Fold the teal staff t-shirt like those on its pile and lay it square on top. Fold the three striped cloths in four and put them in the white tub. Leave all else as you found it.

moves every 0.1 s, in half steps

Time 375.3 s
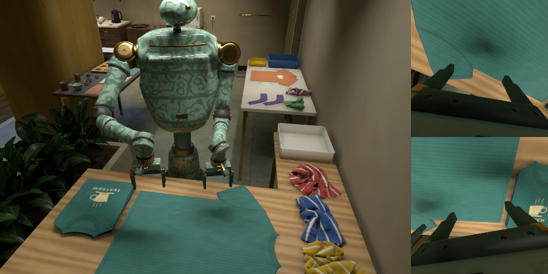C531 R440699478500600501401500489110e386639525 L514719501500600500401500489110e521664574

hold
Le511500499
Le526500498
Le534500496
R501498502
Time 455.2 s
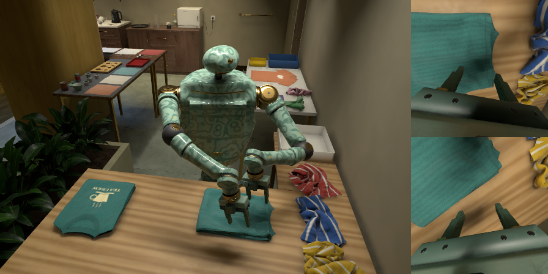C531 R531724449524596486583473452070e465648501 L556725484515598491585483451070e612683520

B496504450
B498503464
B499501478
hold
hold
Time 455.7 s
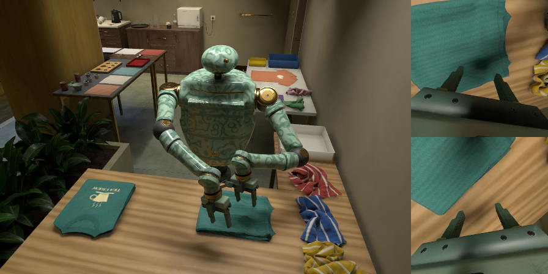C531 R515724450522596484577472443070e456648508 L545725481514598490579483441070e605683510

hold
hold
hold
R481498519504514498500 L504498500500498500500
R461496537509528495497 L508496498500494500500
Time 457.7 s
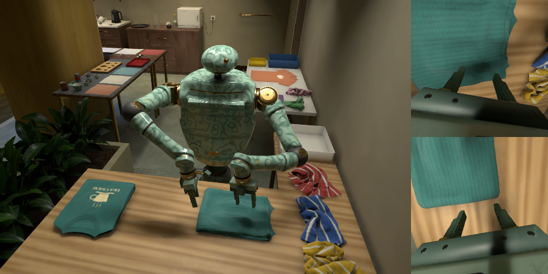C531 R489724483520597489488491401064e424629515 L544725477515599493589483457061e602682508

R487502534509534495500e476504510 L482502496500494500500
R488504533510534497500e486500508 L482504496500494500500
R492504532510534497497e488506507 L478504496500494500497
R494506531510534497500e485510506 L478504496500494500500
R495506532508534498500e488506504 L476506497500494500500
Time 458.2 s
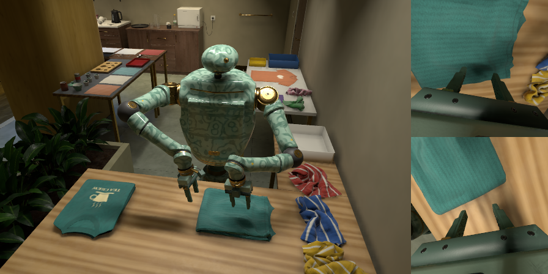C531 R486725491520598491457500410058e419630517 L538726476516599494591483462058e596682506

R496506531508534498500e495500503 L473506496500494500500
R500504530510534497500e493506504 L470504495498494501500
R503508530510534497500e496514502 L470506495498494501500
R503510530508534498497 L469508496500494500497
R505508527508534498500 L466506496500494500500
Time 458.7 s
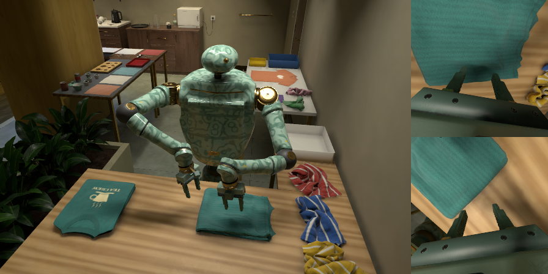C531 R486727499519598492431507428056e417632518 L530728475516599495593483468055e588683505

R508508528510534497497 L464506496500494500500
R511508528510534497500 L461506496500494500500
R512510527508534498500 L460508497498494501500
R514510526508534498500 L459508495498494501500
R516510526509534500500 L457508496500494500497
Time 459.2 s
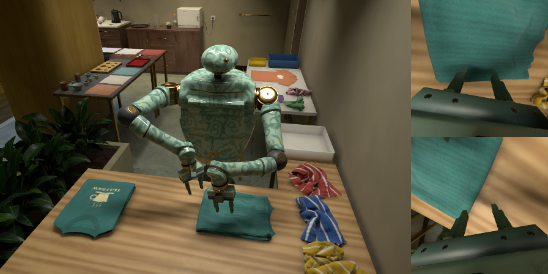C531 R488730506519598494412514455053e419635517 L520731473517599496595483473055e577683503

R518510525509534500500 L454508495500494500500
R519512524508534498497 L454510495500494500500e450506504
R523512522508534498500 L452510496498494501500
R526512523508536498500 L451512497498494501500
R527512522508534498500 L448510496498494501500
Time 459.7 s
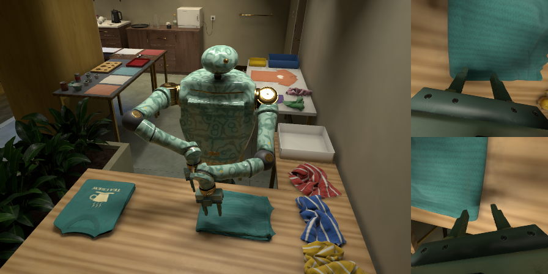C531 R494733512518598496402517487050e424639514 L507734472517598497596483479052e563683504

R528514523508534498500 L445510495500494500496
R529514521509534500500e533516489 L445510495500494500500
R528514519507532501497 L447510494498494501500
R520508512504520500500 L467506497
hold
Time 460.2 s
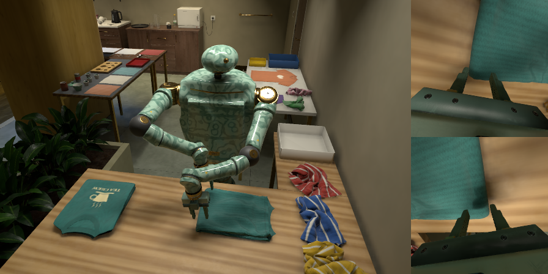C531 R501737517517599497403517515047e431644512 L494736471518598498597482484048e548679506

L500500500
hold
hold
hold
R499528507 L500528500
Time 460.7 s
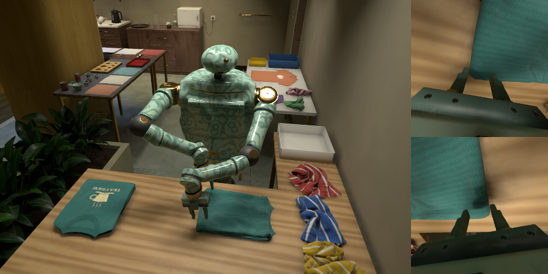C531 R501737517517598497403517515047e431644512 L494737470517598497597483484048e548680506

R499554512 L500554500
R498556510 L501556502
R500544504 L500542500
R501530502 L498530501
R500520500 L501522502
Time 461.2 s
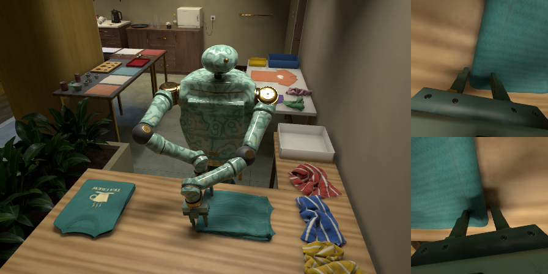C531 R501749519517599497403517515047e432654513 L494749470517598497597482484048e545681510

R500512500 L501512502
hold
hold
R500500500500502500500
hold
hold
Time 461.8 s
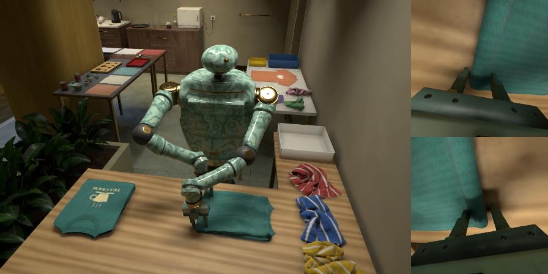C531 R501750519517598497403517516047e432656513 L494750470517599497597483484047e545682510

R502500499499500498494 L504502500500500496494
R506502499499500494487 L507502501499500494487
R508502498500500491500 L511502499500500491500
R508500498499500489490 L513502500498500488479
R511500499498500488490 L515504499499498485500
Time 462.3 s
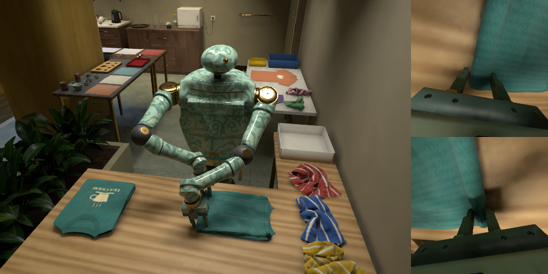C531 R502750519523597497404523516025e430657515 L494750470522597496596478484048e542681510

R511500499497500486493 L517506498498498483472
R511500499496500484500 L517504498497500481500
R509500500498500483491 L512502501498500483490
R506500499498500488491 L512502501499500485490
R506500499498500492494 L509500500500500491493
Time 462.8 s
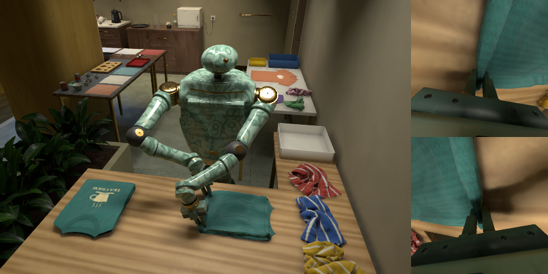C531 R504750518536593494408536515012e423661518 L497750470536593494592464485014e534677513

R506500499498498496494 L506500499500500496493
R503502501500500500495 L504500500500500500493
R500504500500500500495
R500504500 L502502499500500500495
L502504499500500500495
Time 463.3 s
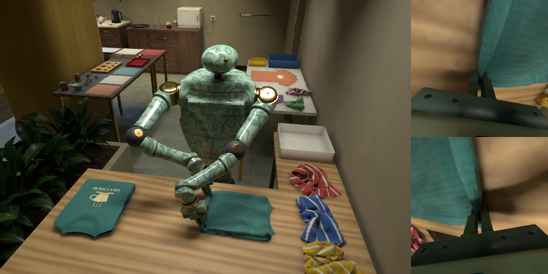C531 R505750518537593494409538515008e423662519 L498749470537593494591462485008e533676513

L503504501
hold
hold
hold
hold
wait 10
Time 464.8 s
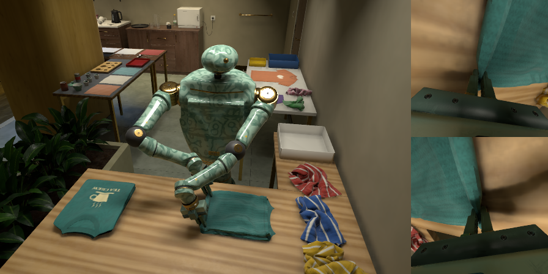C531 R505750518538592494409538515008e423662519 L498749470537593494591462485008e534677513

R503486501502500508500e517480484 L504488500501500506500
R504470500502500512500e529460473 L506472499502500512500
R506462499503500514500e532454474 L508464498503500514500
R507458501503500514500 L508458498503500514500
R513446500503500519500 L511446499503500519500
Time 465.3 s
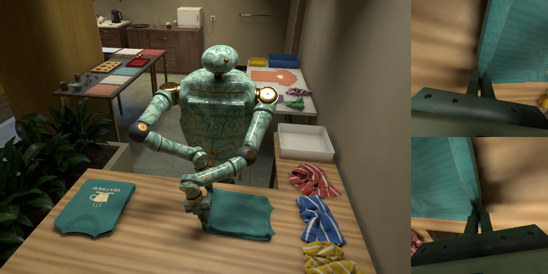C531 R506741518527596496405527516007e429653514 L499741469526596495595473484007e546681508

R521436498502500521500 L521436498504500520500
R525432496503500523500 L528430497505498522500
R524434498503500523500 L526430498505498522500
R520434499504500520500 L521432498503500519500
R518438500504500516500 L519438497503500514500
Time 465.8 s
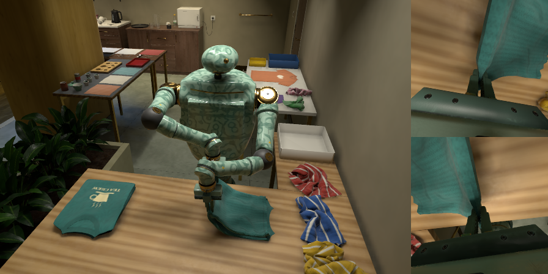C531 R512723517508600498402508516007e445633508 L505723469507600498598492484007e563681503

R516444500503500514500 L516442496503500514500
R515448499503500514500 L514444497502500512500
R511466499 L511466499502500508500
L504486500
hold
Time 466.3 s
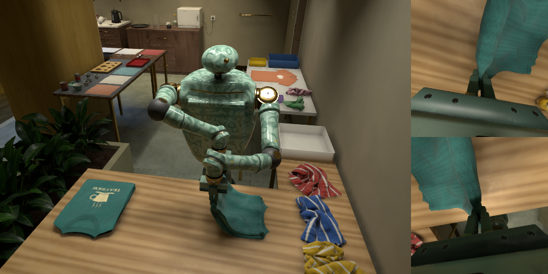C531 R515714517500600500401500516007e452624509 L508714468500600500599500484007e570678500

L498500501
hold
hold
hold
hold
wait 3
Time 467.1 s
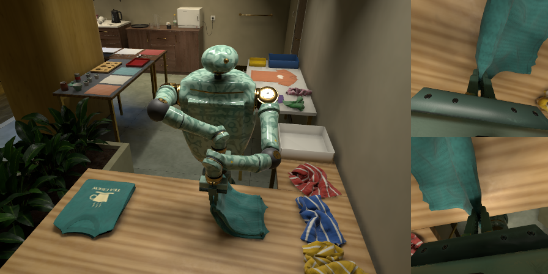C531 R515714516500600500401500516007e452624509 L508714468500600500599500484007e570678500

R501496502 L500494500
R501488502e507478505 L500486500e506474494
R499476503e509462509 L500476500e510456493
R499466503e507454510 L499466503e509448495
R499460503e506452511 L499460503e508444498
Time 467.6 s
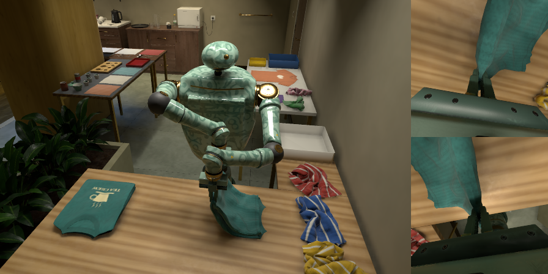C531 R515708517500600500401500516007e453617510 L508708468500600500599500484007e572670499

R500452500e506446511 L500450500e506438499
R500450500e504444512 L501448502e504438500
R501452502e504448512 L501450502e503442501
R499456503498500501500e503452510 L500456500e502448504
R498458501e502454508 L498458501e500450504
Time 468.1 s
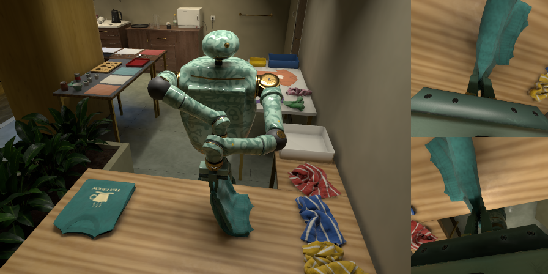C531 R515696517500600499401500516007e454603513 L508696468500600500599500484007e572654499

R500456500e502454508 L498456501e500450504
R500460500e504458507 L500460500e500452504
R501460502e504456507 L501460502e502452504
R499460503e503458505 L500460500e500454504
R499458503e501456506 L500456500e500452504
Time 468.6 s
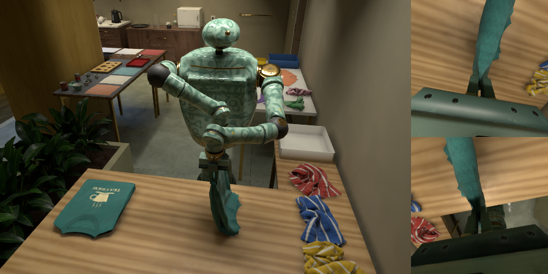C531 R515685517500600499401500516007e455590515 L508684468500600500599500484007e572640500

R500456500e503454505 L499456503e499452503
R500458500e503456505 L501458502e499454503
R501458502e503458505 L500458500e499454503
R501458502e503456505 L500458500e499454503
R500456500e503454505 L498456501e501452502
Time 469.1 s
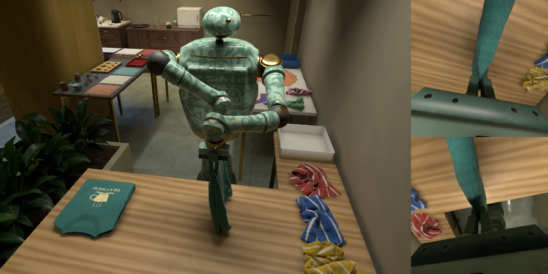C531 R515673516500600499401500516007e455578517 L508673468500600500599500484007e572628500

R498458501e502456504 L500458500e501454502
R499460503e502460504 L501460502e501456502
R501460502e502460504 L501460502e501456502
R501460502503500501500e504458503 L500460500e501456502
R501458502e504456503 L500458500e498454501
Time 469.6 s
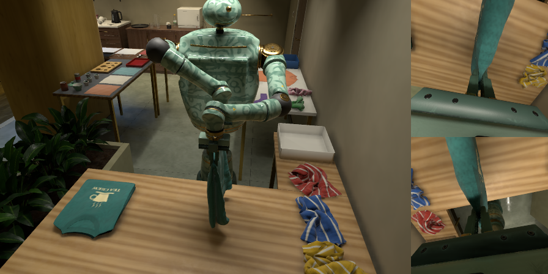C531 R515662516500600500401500516007e456567518 L508662468500600500599500484007e572615501

R500458500e502454504 L499458503e500454500
R498462501e502458504 L499460503e500456500
R499470503e503464501 L500470500e499464503
R501478502e504472500 L500478500e499470503
Le501484502
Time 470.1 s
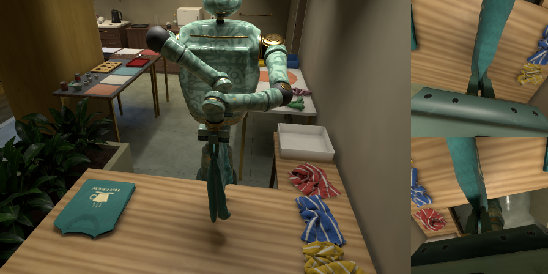C531 R515654517500600500401500516007e457557518 L508654468500600500599500484007e572605501

R500496500
L500498500
hold
hold
hold
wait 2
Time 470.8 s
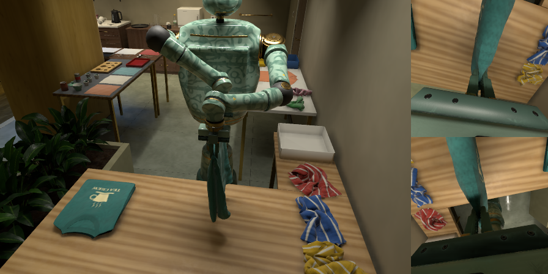C531 R515654516500600500401500516007e457556518 L508654468500600500599500484007e572604501

hold
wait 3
B500496499
B501490498
B501483497
B501476495
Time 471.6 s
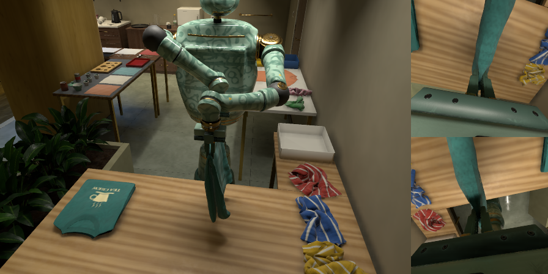C531 R510654517500600500401500517007e453556519 L502654469500600500599500483007e568604501

B502469493
B502463492
B502457492
B503453491
B503449489
